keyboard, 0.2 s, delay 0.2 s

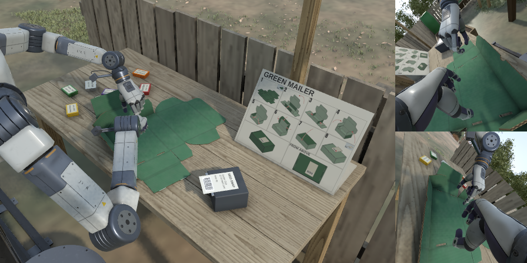R -231 856 990, 4 98 22, -10 -21 97, 18, tips 17 24 107, 17 70 108, 6 43 74, -10 40 66, -21 39 60. L -263 865 1142, 0 100 0, -66 0 75, 54, tips 15 1 124, 15 -94 126, 6 -43 75, -10 -40 66, -21 -39 59. Base. Camera 956, 0 64 77, 100 1 0

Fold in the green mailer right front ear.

R> a5 f3 s24 i3 e7 L> a2 f21 s3
